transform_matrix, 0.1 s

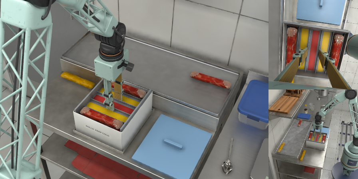R 31 -546 127, 0 0 -100, 0 100 0, 51. Base. Camera -560 349 1209, 35 -63 -69, -88 -48 0
matrix: -1.000 0.001 -0.002 0.031 0.001 1.000 0.000 -0.546 0.002 0.000 -1.000 0.127; gripper: 0.051
base: 0.000 0.000 0.000

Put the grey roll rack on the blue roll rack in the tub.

matrix: -1.000 0.001 -0.001 0.031 0.001 1.000 0.000 -0.545 0.001 0.000 -1.000 0.115; gripper: 0.042
